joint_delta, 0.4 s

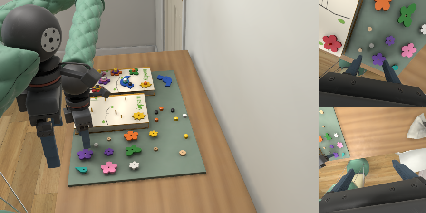R joints 148 79 -111 120 -61 115 -134, 495 -475 342, 0 0 -100, 0 -100 0, 110. L joints 112 16 -103 121 105 -74 111, 518 -125 63, 0 0 -100, 18 -98 0, 60. Torso joints 446. Camera 594 -1038 775, 14 82 -56, 98 -18 -1

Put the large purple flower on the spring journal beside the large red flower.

R500500500501500500501500 L486469490481486511543500
